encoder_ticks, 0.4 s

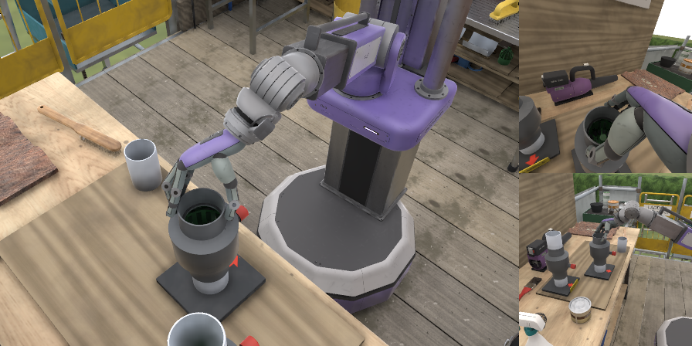R joints -13 115 135 -24 -73 76, 759 109 1144, 44 31 -84, 59 -81 1, 75, tips 16 4 123, 22 95 122, 3 92 123, -13 88 120, -28 88 104. Torso joints 547. Base. Camera 1076 483 1779, -51 -42 -75, -63 77 0
1899,3354,135,1775,1221,2914,75,16,4,123,22,95,122,3,92,123,-13,88,120,-28,88,104,547,0,0,2048

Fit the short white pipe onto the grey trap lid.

1933,3395,133,1796,1189,2873,93,15,-6,122,21,101,120,4,104,123,-12,100,120,-28,98,101,546,0,0,2048
